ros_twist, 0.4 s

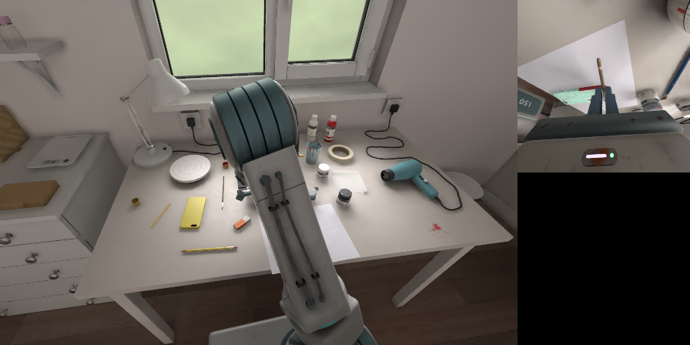R 444 -43 796, -15 -48 -87, 96 -29 0, 6. Base. Head -11 42. Camera 5 133 1421, 72 -14 -67, -20 -98 0

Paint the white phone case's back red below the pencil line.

twist: {linear: {x: -0.005, y: 0.068, z: 0.000}, angular: {x: 0.06, y: -0.01, z: 0.17}}
gripper: {position: 0.007}
cmd_vel: {linear: {x: 0.000, y: 0.000}, angular: {z: 0.000}}
head: {pan: 0.00, tilt: 0.00}
